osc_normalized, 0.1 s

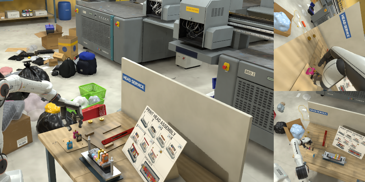R 508 327 82, 11 -43 -89, 97 26 0, 26, tips 21 34 176, 22 99 178, 9 62 105, -14 57 94, -30 55 85. Base. Camera 229 -1426 1055, 33 86 -39, 94 -35 3

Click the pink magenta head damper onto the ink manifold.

[0.000, -0.007, -0.030, 0.000, 0.000, 0.000, 0.62, 0.000, 0.000, 0.000, 0.000, 0.000, 0.000, 0.000, 0.000, 0.000, 0.000, 0.000, 0.000, 0.000, 0.000, 0.000, 0.000, 0.000, 0.000]
